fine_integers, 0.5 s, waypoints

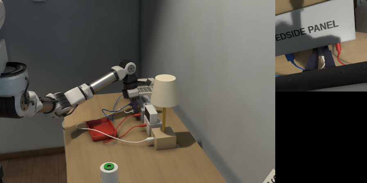R 730 420 790, 15 -1 -99, 0 -100 1, 15. Base. Camera 430 -1010 1494, 20 90 -38, 98 -21 0
73031,42008,79026,31208,53,2372,1481,0,0,0

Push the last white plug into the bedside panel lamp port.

73877,41969,78902,31199,43,2715,555,0,0,0
